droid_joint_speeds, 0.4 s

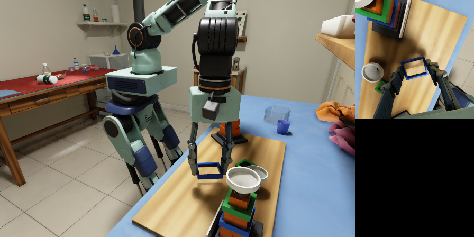R joints 7 61 -56 89 55 61 -15, 439 -379 78, -1 -2 -100, -88 -47 2, 58. Torso joints 375. Camera 547 -771 369, -40 83 -39, 90 43 -2

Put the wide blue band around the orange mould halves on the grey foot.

[-0.56, -0.39, -0.16, 0.52, -0.14, -0.06, -0.09, 0.65, 0.000]
